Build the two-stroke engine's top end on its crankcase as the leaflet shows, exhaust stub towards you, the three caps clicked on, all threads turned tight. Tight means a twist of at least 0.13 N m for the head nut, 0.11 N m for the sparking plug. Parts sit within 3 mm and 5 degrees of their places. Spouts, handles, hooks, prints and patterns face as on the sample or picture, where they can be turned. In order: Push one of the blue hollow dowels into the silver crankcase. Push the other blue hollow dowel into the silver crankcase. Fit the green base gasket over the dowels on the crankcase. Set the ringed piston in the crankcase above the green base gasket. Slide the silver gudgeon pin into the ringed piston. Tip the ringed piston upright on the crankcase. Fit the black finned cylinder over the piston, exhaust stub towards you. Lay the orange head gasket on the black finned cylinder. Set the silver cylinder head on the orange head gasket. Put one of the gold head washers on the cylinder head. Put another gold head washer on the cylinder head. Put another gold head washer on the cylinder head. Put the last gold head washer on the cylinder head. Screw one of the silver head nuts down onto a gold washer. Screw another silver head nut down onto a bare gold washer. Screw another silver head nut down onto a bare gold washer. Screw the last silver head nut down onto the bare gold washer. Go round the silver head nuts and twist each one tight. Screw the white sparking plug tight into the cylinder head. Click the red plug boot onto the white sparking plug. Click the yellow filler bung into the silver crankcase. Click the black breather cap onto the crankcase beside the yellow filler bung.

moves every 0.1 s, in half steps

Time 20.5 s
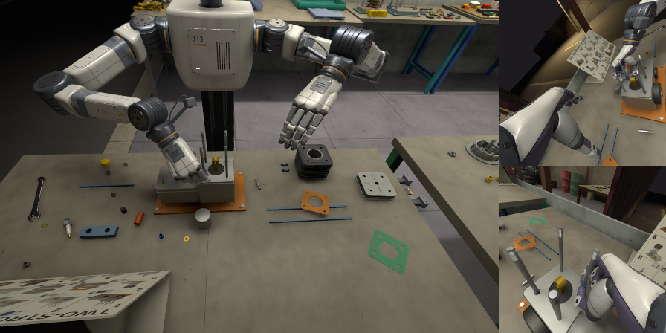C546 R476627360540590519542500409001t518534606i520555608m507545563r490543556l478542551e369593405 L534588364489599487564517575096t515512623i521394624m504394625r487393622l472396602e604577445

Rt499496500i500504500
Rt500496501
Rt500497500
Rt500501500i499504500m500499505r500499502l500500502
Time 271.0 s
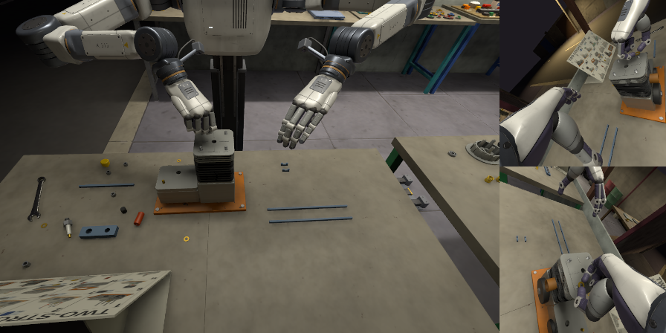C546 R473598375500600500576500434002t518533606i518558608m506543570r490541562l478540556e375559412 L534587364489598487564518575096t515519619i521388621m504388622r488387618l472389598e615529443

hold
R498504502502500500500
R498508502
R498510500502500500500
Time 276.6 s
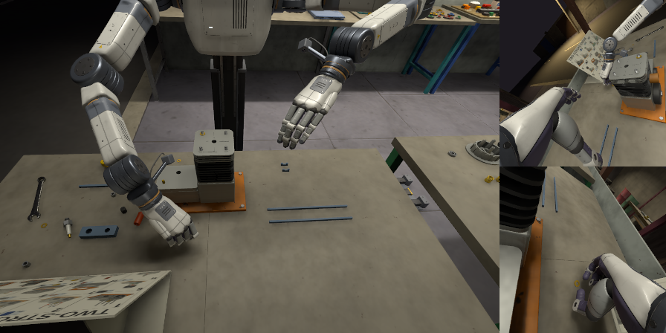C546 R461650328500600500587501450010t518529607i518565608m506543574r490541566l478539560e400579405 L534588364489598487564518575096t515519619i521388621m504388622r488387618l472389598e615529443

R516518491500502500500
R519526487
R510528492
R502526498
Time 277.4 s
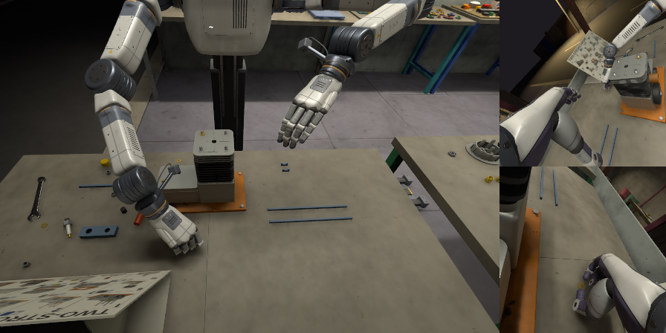C546 R464657326500600500586500449009t518529606i518564607m506543574r490541566l478539560e408582404 L534587365489598487564518575096t515519619i521388621m504388622r488387618l472389598e615529443

hold
hold
Rt500505500i500496501
hold
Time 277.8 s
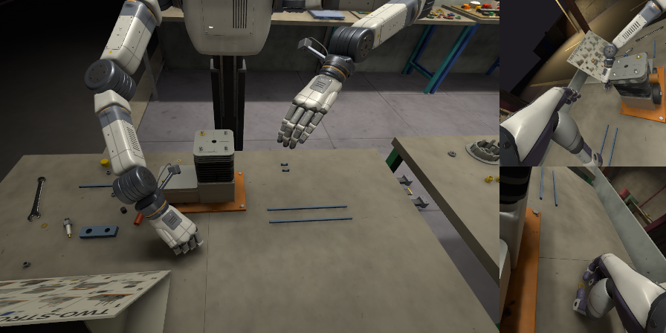C546 R464657326500600500586500449006t518532606i518562607m506543574r490541566l478539560e408582405 L534588364489598487564518575096t515519619i521388621m504388622r488387618l472389598e615529443

hold
Rt500502500i501496501
Ri501496501
Rt500497500i501496500
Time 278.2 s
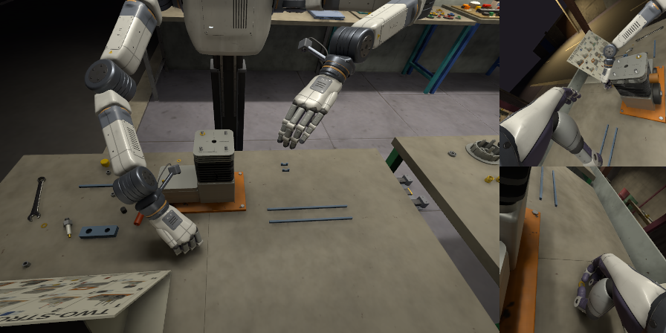C546 R464657326500600500586500449002t518534606i519559608m506543574r490541566l478539560e408582404 L534588364489598487564518575096t515519619i521388621m504388622r488387618l472389598e615529443

Rt500499500i499500500
Rt500500499m500500499r500500498l501500498
Ri499500500m500500498r500500497
Rt500501500m500500497l500500498
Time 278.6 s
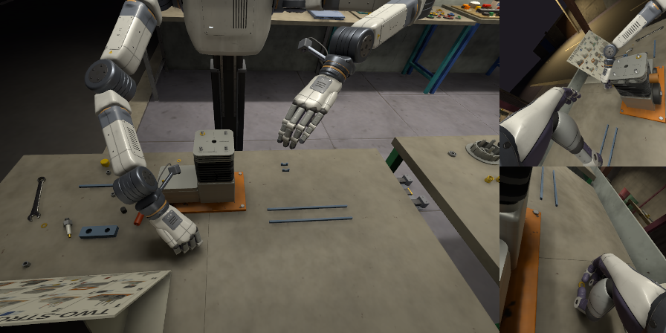C546 R464657326500600500586500449002t518533606i518558607m507543573r490541565l479539558e408583405 L534587364489598487564518575096t515519619i521388621m504388622r488387618l472389598e615529443

Rr500500498
Rl500500499
hold
R498502500
R498492500
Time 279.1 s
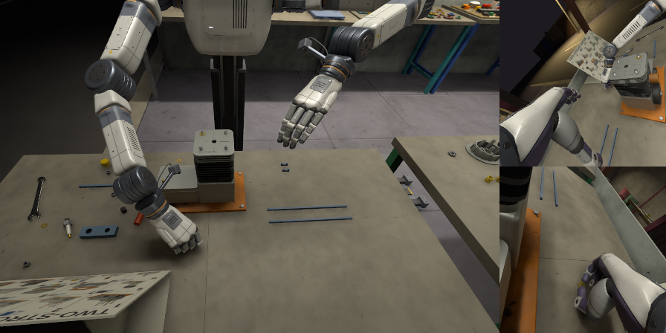C546 R464657326500600500586500449002t518534606i518558607m507543571r490541563l478539557e408582405 L534587364489598487564518575096t515519619i521388621m504388622r488387618l472389598e615529443

R498466500500502500500
R498426500i500498500e456462494
R498398500500504500500
R500386500500506500500t500501500
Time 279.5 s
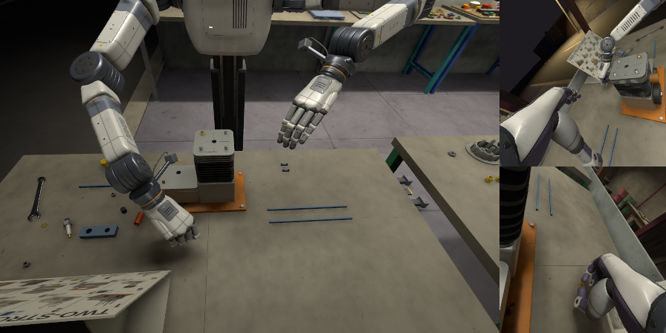C546 R464647326500600500586500448002t518534606i518558608m507543571r490541563l478539557e401576403 L534588364488598487564518575096t515519619i521388621m504388622r488387618l472389598e615529443

R502386502500508500500
R501388506500508500500
R505390515502506500500t500502499e464448497
R511392530502506500500e464448499
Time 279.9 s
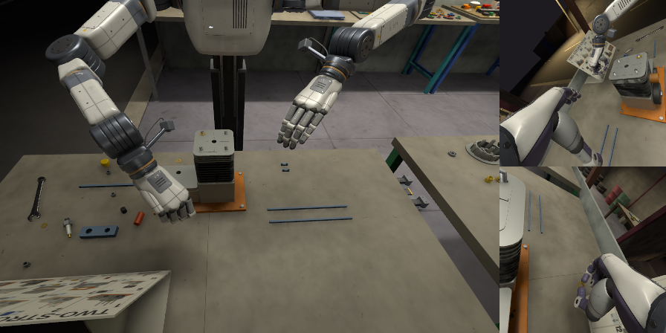C546 R464623327500600499583500444002t518533607i518558608m507543571r490541563l478539557e392566403 L534588364488598487564518575096t515519619i521388621m504388622r488387618l472389598e615529443

R516400548502508500500e462454505
R521412565500508498500
R524422578500506498500
R527432584502506500500
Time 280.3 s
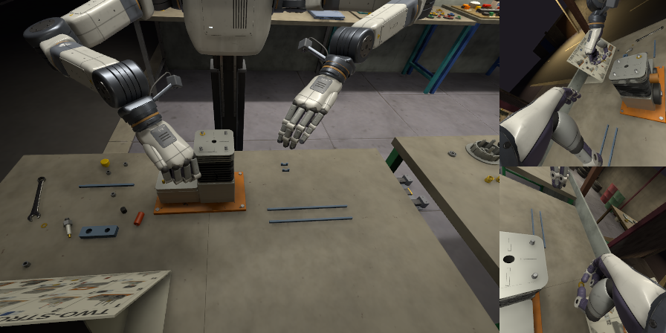C546 R468600340500600499579499439002t518534606i518558608m507543571r490541563l478539557e384557405 L534588364488598487564518575096t515519619i521388621m504388622r488387618l472389598e615529443

R530440589502506500500
R530448591502508500500
R523484571502506500500
R512538535500504500500e495512507
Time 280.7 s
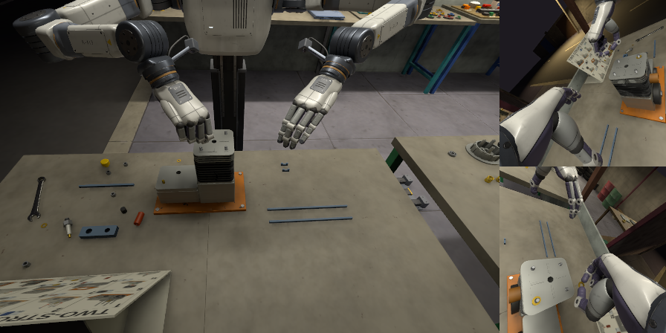C546 R474591358500600499576500435002t518534606i518558608m507543571r490541563l478539557e380554406 L534587364488598487564518575096t515519619i521388621m504388622r488387618l472389598e615529443

R504558511502504500500
R500536500
hold
hold
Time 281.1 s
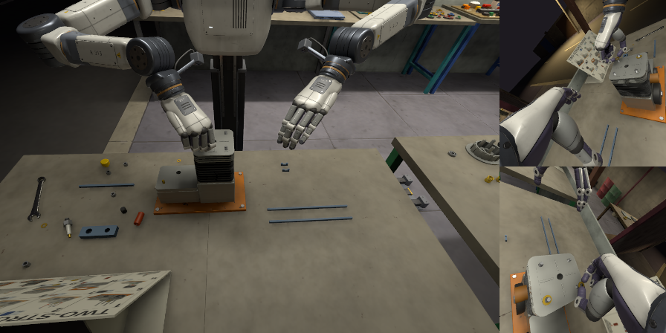C546 R474598359500600500575500433002t518534606i518558608m507543571r490541563l478539557e380557407 L534588364489598487564517575096t515519619i521388621m504388622r488387618l472389598e615529443

hold
R500504500498500498500
R498510500497500495500
R498510502
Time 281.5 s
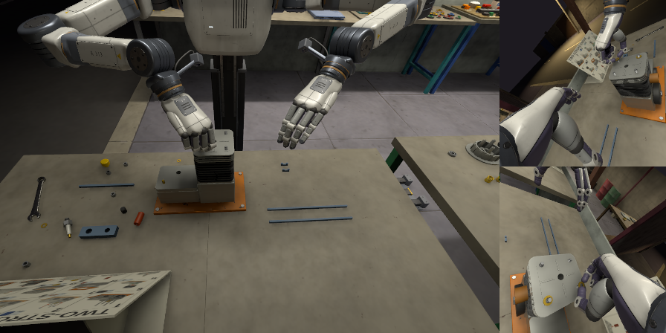C546 R475599359501600499575498434002t518534606i518558608m507543571r490541563l478539557e379558408 L534588364489598487564518575096t515519619i521388621m504388622r488387618l472389598e615529443

R498508500
R500510500
R500512500
R500508500
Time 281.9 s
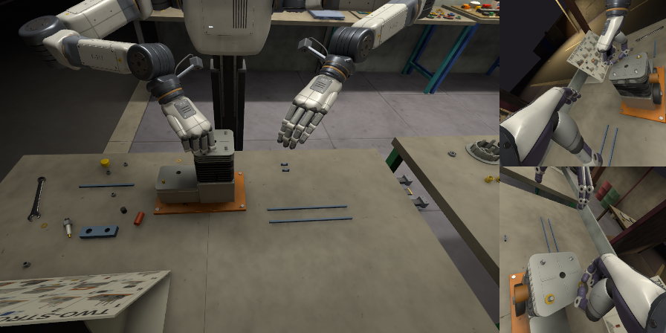C546 R474601359502600499575498434002t518534606i518558608m507543571r490541563l478539557e379559408 L534588364489598487564518575096t515519619i521388621m504388622r488387618l472389598e615529443

hold
hold
hold
Rt500501500
Rt499500500i500499500
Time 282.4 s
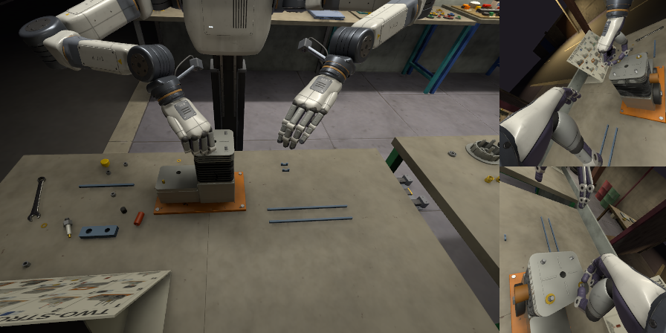C546 R474602359502600499575498434002t518534606i518558608m507543571r490541563l478539557e379559408 L534588364489598487564518575096t515519619i521388621m504388622r488387618l472389598e615529443

Rt500498500i500502500
Rt500495500i499505500
Ri499507500m500500501r500500501l500500501
Rt500498500m500500502r500500502l500500502
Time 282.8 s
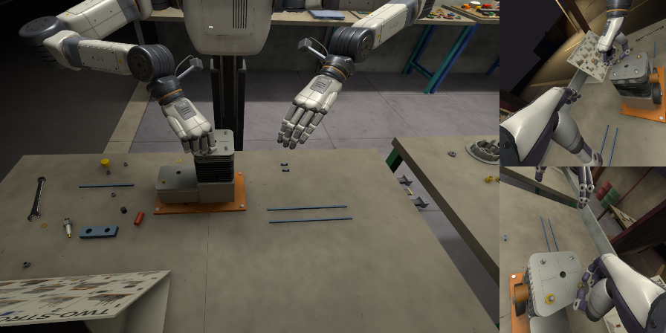C546 R474602359502600499575498434008t517529607i518562608m507543571r490541563l478539557e379559408 L534588364489598487564518575096t515519619i521388621m504388622r488387618l472389598e615529443

Ri500502500m500500502
Rm500500502r500500502
Rl501500501
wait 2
R500456500m500501501
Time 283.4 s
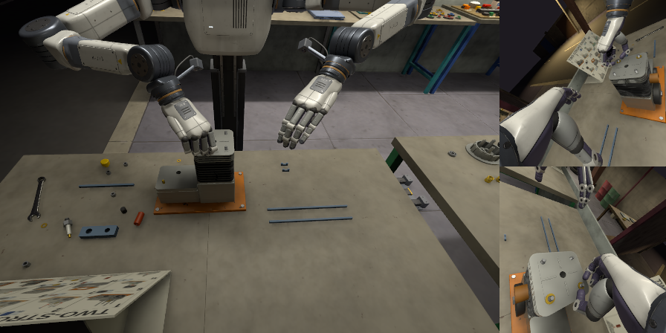C546 R474602359502600499575498434010t517529606i518565608m507543573r490541566l479539559e379559408 L534588364489598487564518575096t515519619i521388621m504388622r488387618l472389598e615529443

R495418505
R475432534
R453474565502502500500
R438504582
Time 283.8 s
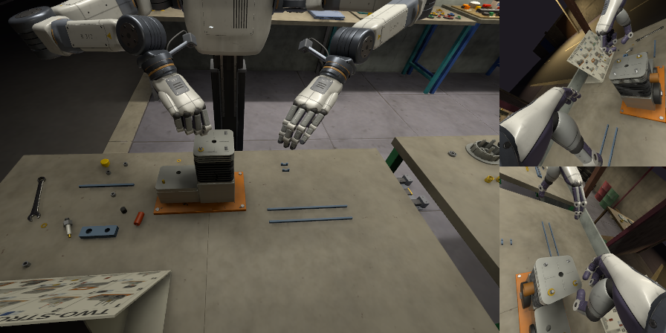C546 R470590366502600499574498433010t517529606i518565608m507544574r490541566l479539559e374554412 L534588364488598487564518575096t515519619i521388621m504388622r488387618l472389598e615529443

R435518586502502500500e428490570
R438522584
R438524584500502502500
R438526584
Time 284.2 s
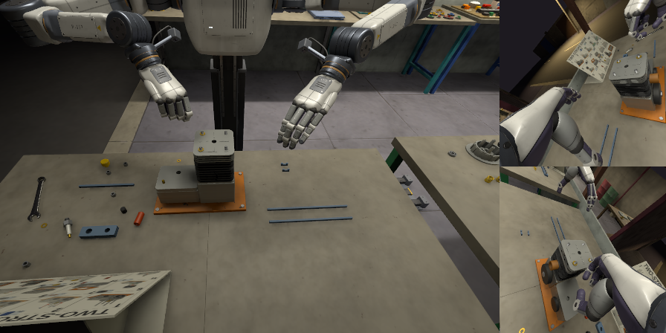C546 R458593382502600499574498432010t517529606i518565608m507544574r490541566l479539559e359552428 L534588364488598487564518575096t515519619i521388621m504388622r488387618l472389598e615529443

R440532584502502500500
R443546577
R449564566502502500500
R462584550
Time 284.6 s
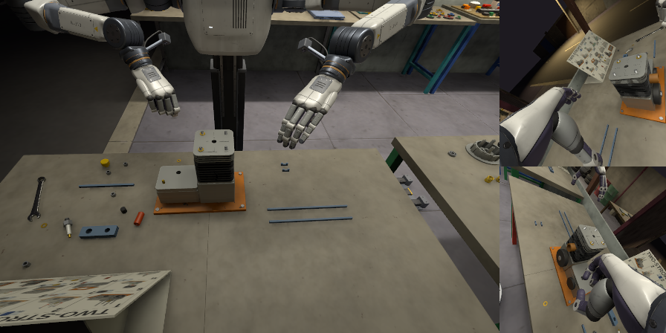C546 R444604400501600499572499431010t517529606i518565608m507544574r490541566l479539559e349548448 L534587364488598487564518575096t515519619i521388621m504388622r488387618l472389598e615529443

R475596534502502502500
R487604518
R495608505500502500500
R500608502500504500500
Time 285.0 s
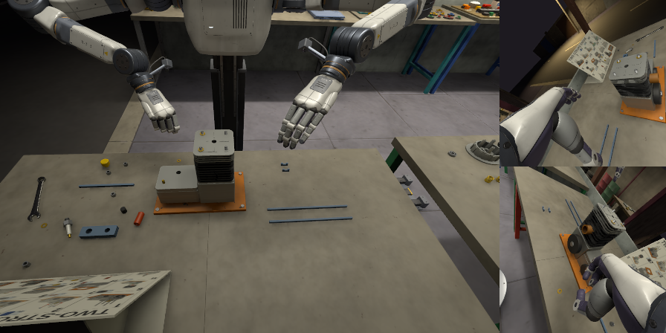C546 R440625405500600500571500430010t517529606i518565608m507544574r490541566l479539559e348553451 L534588364488598487564518575096t515519619i521388621m504388622r488387618l472389598e615529443

R500608500e516546479
R500604500
R500592500
R500558502
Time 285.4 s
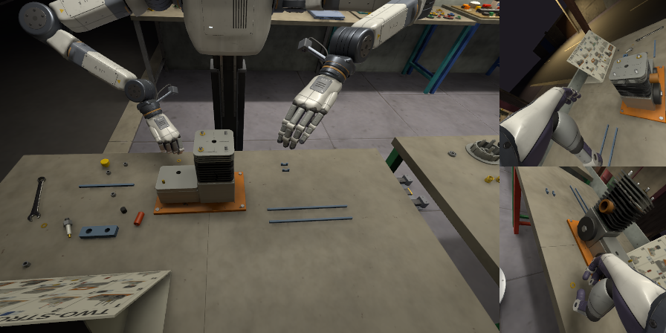C546 R440647405500600500571500429010t517529606i518565608m507544574r490541566l479539559e352563447 L534588364489598487564518575096t515519619i521388621m504388622r488387618l472389598e615529443

R500520500
hold
hold
hold
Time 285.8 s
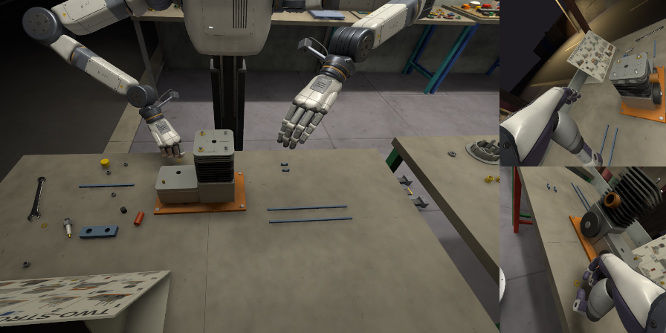C546 R440649405500600500570500429010t517529606i518565608m507544574r490541566l479539559e353564447 L534588364489598487564518575096t515519619i521388621m504388622r488387618l472389598e615529443

R508512489
R515524483500502500500
R515528486
R505526493
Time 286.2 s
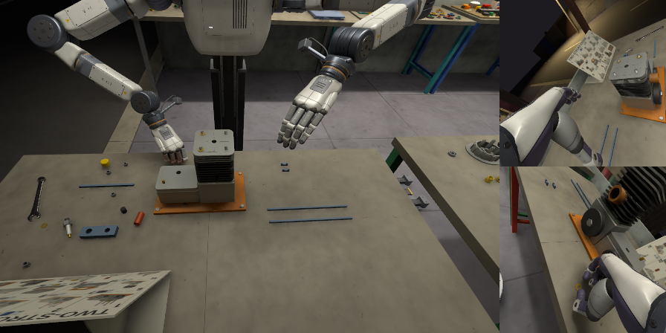C546 R443654403500600500570500428010t517529606i518565608m507544574r490541566l479539559e355568445 L534588364489598487564517575096t515519619i521388621m504388622r488387618l472389598e615529443

R500524498
R500520500
R500512500
hold
R498506502
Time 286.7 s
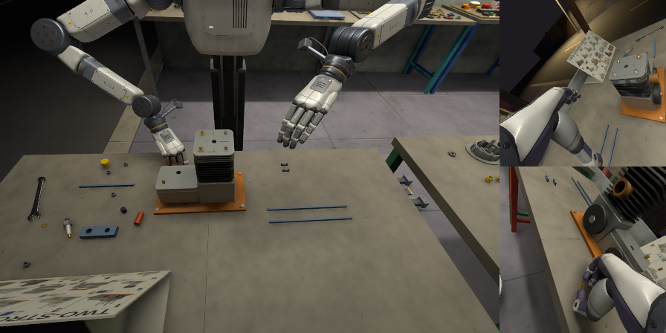C546 R443657402500600500570499428010t517529606i518564607m507544574r490541566l479539559e356571444 L534587364489598487564518575096t515519619i521388621m504388622r488387618l472389598e615529443

hold
Rt500505500i500496501
hold
Ri500496501
R498506502i500496500
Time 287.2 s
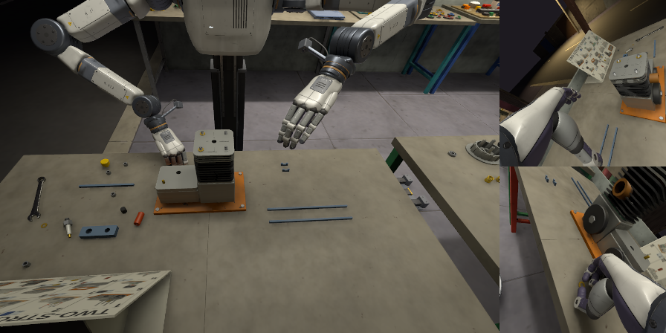C546 R443657402501600500570499428003t517534606i518561607m507544574r490541566l479539559e356571445 L534588364488598487564518575096t515519619i521388621m504388622r488387618l472389598e615529443

Rt500501500i500496500
Rt500502501i500496501
Rt500499500i500499500m500500499
Rm500500498r500500498l500500499
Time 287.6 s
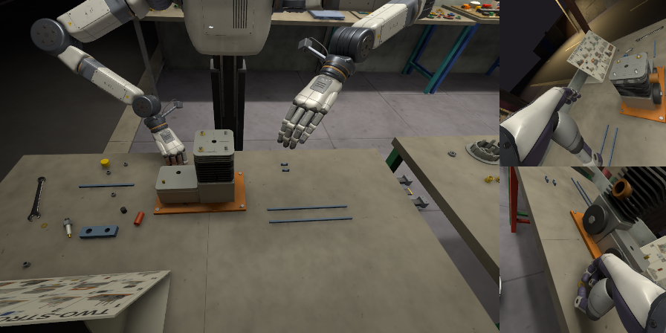C546 R443657402501600500570499428002t517534606i518558607m507544574r490541566l479539559e356571444 L534588364488598487564518575096t515519619i521388621m504388622r488387618l472389598e615529443

Rt500501499i500498499m500500497l500500498
Rr500500498
hold
hold
R498498502
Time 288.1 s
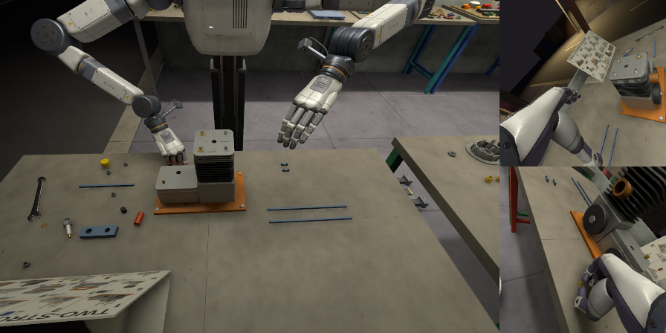C546 R443657402501600500570499428002t517534606i518558607m507544571r490540564l479539557e356571444 L534588364489598487564518575096t515519619i521388621m504388622r488387618l472389598e615529443

R498484502
R498452500
R498422500500498500500
R500402500
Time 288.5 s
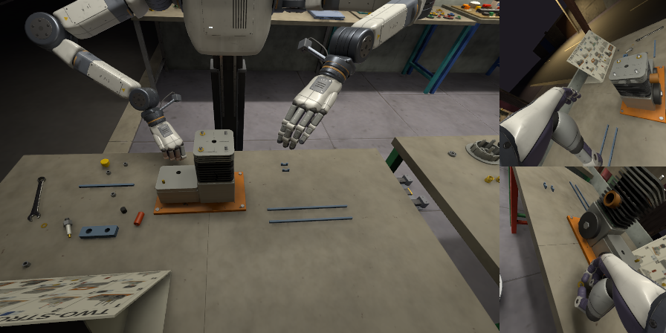C546 R442648402500600500570500429002t517534606i518558608m507544571r490540564l479539557e354566445 L534588364489598487564518575096t515519619i521388621m504388622r488387618l472389598e615529443

R502396500
R502394498500498500500
R507396497
R516398491502498500500
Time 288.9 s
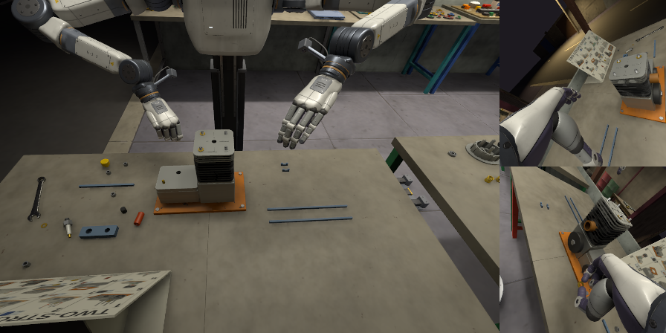C546 R443625402500600499571499429002t517534606i518558608m507544571r490540563l479539557e350556447 L534588364489598487564518575096t515519619i521388621m504388622r488387618l472389598e615529443

R530402483502496500500e508478469
R548412474e523494443
R561426465500498500500e537508423
R573438457500498500500e554514406
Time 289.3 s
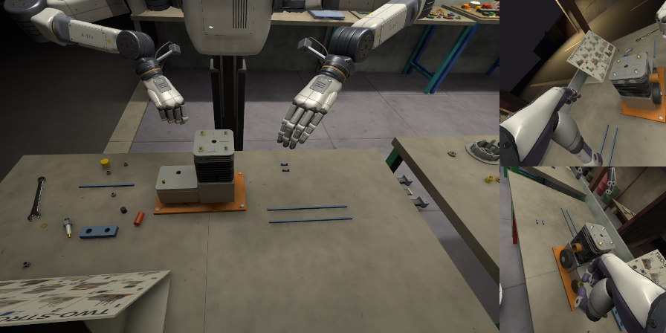C546 R452607397500600500572500431002t517534606i518558608m507544571r490540563l479539557e354554436 L534588364489598487564517575096t515519619i521388621m504388622r488387618l472389598e615529443

R580448452
R584454451500498500500
R584458451
R584458453500498500500
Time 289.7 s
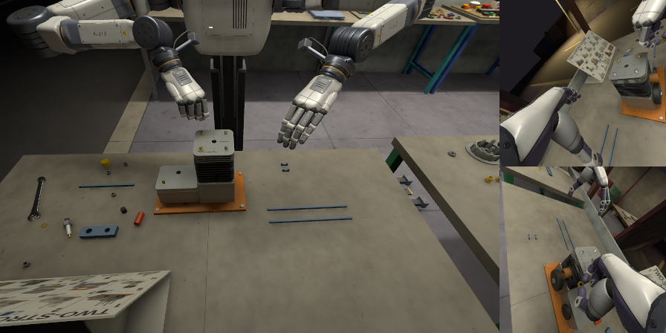C546 R469596387500600500573500432002t517534606i518558608m507544571r490540563l479539557e369556416 L534588364489598487564517575096t515519619i521388621m504388622r488387618l472389598e615529443

R584462453
R584470453498498500500
R575488457498498500500e577494449
R548524472
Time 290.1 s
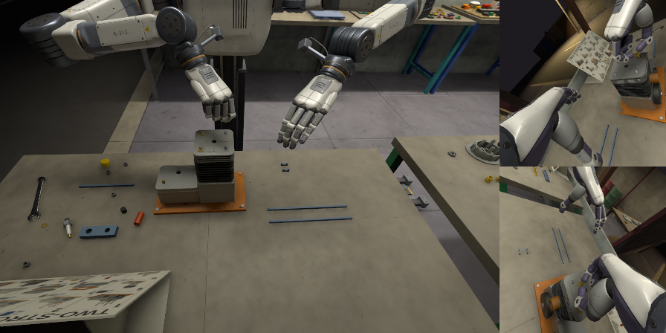C546 R487591377500600500574501433002t517534606i518558608m507544571r490540563l479539557e387555402 L534588364489598487564517575096t515519619i521388621m504388622r488387618l472389598e615529443

R516554489
R498546500
R496518501
hold
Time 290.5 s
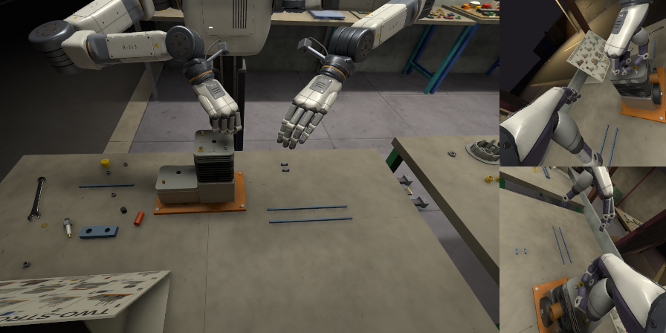C546 R489598376500600500574500433002t517534606i518558608m507544571r490540563l479539557e388559402 L534588364489598487564517575096t515519619i521388621m504388622r488387618l472389598e615529443

R502502500500498500500
hold
R498500500
hold
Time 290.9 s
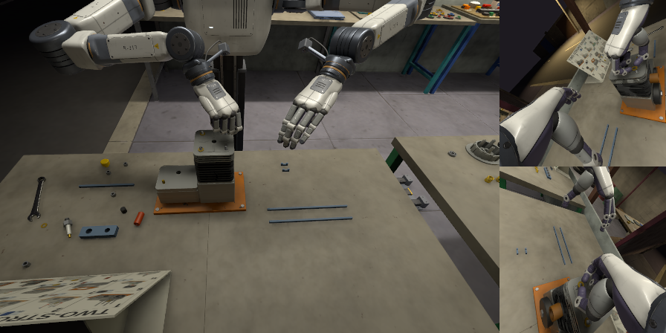C546 R489598376500600500575500434002t517534606i518558608m507544571r490540563l479539557e388559403 L534588364488598487564518575096t515519619i521388621m504388622r488387618l472389598e615529443

R498504502500500498500
R498508502499500496500
R498510502
R498510500
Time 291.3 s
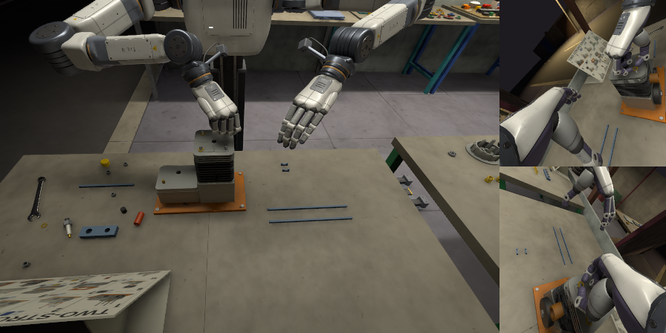C546 R488600376502600499575498434002t517534606i518558608m507544571r490540563l479539557e387560404 L534588364489598487564518575096t515519619i521388621m504388622r488387618l472389598e615529443

R500512500
R500512500
hold
hold
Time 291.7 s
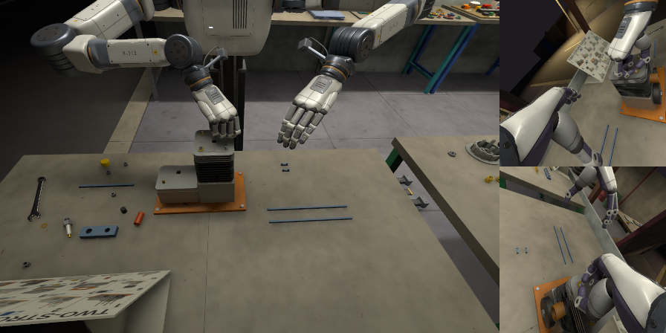C546 R488602376502600500575498434002t517534606i518558607m507544571r490540563l479539557e387562404 L534588364489598487564518575096t515519619i521388621m504388622r488387618l472389598e615529443

R500500500
hold
Rt501501500m500500499r500500499l500500499
Rt500501500i500499500l500500499
Rt500499500i500501500m500500501r500500501l500500501
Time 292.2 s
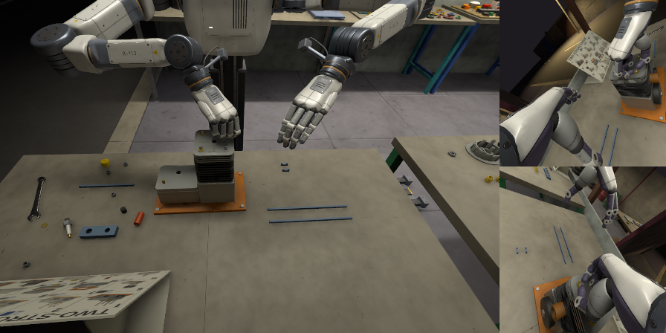C546 R488602376502600499575498434002t517534606i518558608m507544570r490540563l478539557e387562404 L534588364489598487564518575096t515519619i521388621m504388622r488387618l472389598e615529443

Rt500496501i500504500m500500501r500500501l500500501
Rt500495501i500505500
Rt500497500i499505500m500500501r500500501l500500501
Rm500500502l501500501
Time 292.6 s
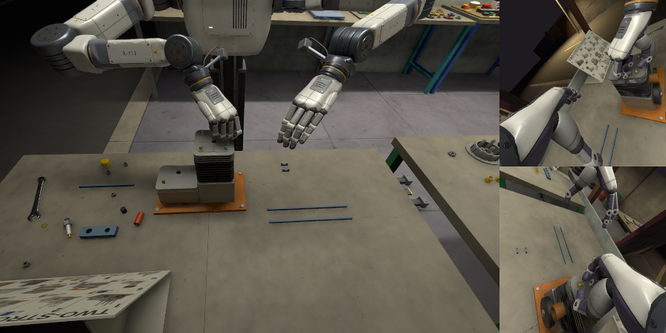C546 R488602376502600499575498434008t517530607i518563608m507544572r490540564l478539558e387562404 L534588364489598487564518575096t515519619i521388621m504388622r488387618l472389598e615529443

Rr500500502l501500501
Rl501500501
Rm499500501
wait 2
R500454500500506500500
R492416499500512500500
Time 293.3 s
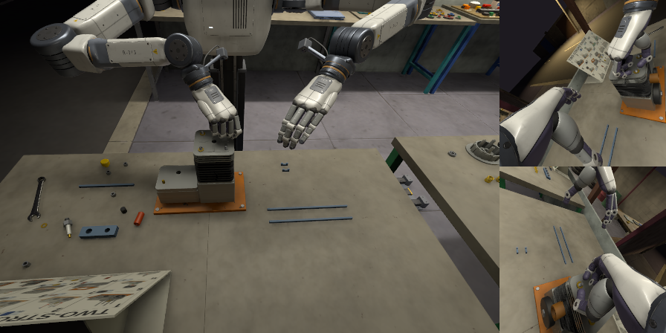C546 R488599376502600499574498433009t517530607i518564608m506544574r490540566l479539559e387560404 L534588364489598487564517575096t515519619i521388621m504388622r488387618l472389598e615529443

R459436488500518500500e475460505
R423490478502524500500
R402524470502524500500
R396534468500524500500
